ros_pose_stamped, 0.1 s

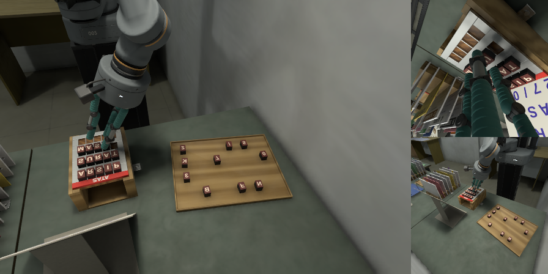R 526 -44 122, -8 -44 -89, 17 88 -45, 32. Camera 1000 28 562, -65 27 -71, 34 94 5
pose: {position: {x: 0.5261, y: -0.0439, z: 0.1219}, orientation: {x: -0.090, y: -0.969, z: 0.231, w: 0.018}}
gripper: {position: 0.0315}

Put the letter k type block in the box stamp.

pose: {position: {x: 0.5287, y: -0.0291, z: 0.1329}, orientation: {x: -0.142, y: -0.966, z: 0.216, w: 0.005}}
gripper: {position: 0.0375}
